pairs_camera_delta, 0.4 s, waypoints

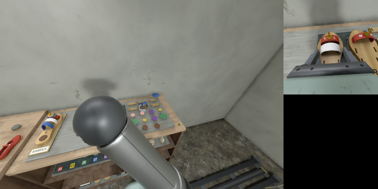R -304 161 717, -20 3 98, 97 -16 20, 81. Base. Camera 623, 0 -80 -60

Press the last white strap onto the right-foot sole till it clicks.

position x=+0 y=-6 z=-5 rotation rx=-0.2 ry=-0.1 rz=+0.2 | base forward=+0 left=+1 turn_left=+0.0
